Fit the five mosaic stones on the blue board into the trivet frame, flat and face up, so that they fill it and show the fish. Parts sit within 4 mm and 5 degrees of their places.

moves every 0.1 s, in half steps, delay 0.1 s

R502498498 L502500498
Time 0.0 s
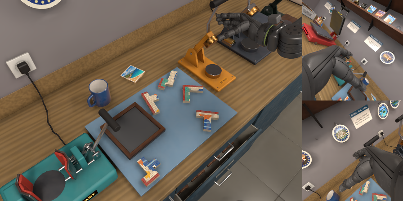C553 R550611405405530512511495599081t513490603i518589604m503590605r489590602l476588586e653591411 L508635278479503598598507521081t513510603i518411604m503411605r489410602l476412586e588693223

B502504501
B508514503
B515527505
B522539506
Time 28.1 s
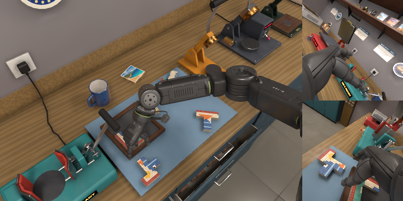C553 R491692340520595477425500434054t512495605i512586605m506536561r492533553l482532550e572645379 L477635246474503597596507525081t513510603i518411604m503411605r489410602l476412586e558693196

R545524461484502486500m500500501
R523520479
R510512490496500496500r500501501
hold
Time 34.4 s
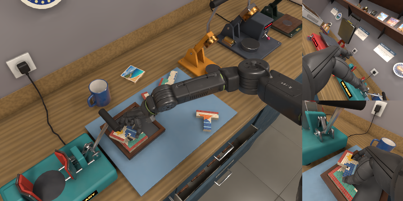C553 R476692363479590462413500550035t513507605i513571605m506537553r492534548l485528552e580643383 L476635247474503597596507525081t513510603i518411604m503411605r489410602l476412586e559693196

R475500535502548502500
R475504533502544502500
R481510523502534502500
R488514518500524500500
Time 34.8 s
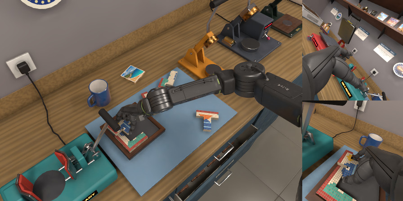C553 R472693369469590469429500570035t513507605i513571605m506537553r492534548l485528552e576645381 L476635246474503597596507525081t513510603i518411604m503411605r489410602l476412586e558693196

R496512508
R500506504500506500500
hold
hold
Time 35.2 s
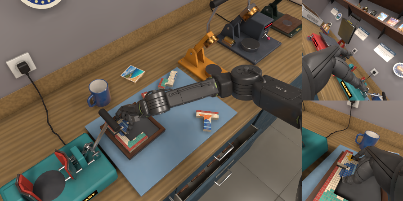C553 R471695370468590471433500574035t513507605i513571605m506537553r492534548l485528552e575646380 L476635246474503597596507525081t513510603i518411604m503411605r489410602l476412586e558693196

hold
R500498498
R500502498
R500504498
R502508498
R502510498
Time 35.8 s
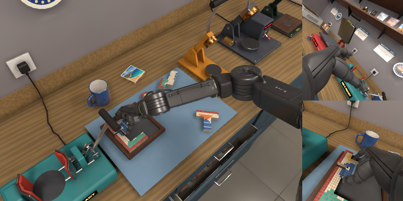C553 R470695370468590471433500574035t513507605i513571605m506537553r492534548l485528552e575647380 L476635246474503597596507525081t513510603i518411604m503411605r489410602l476412586e558693196

R502510498
R502510496
R502512498
R502510498
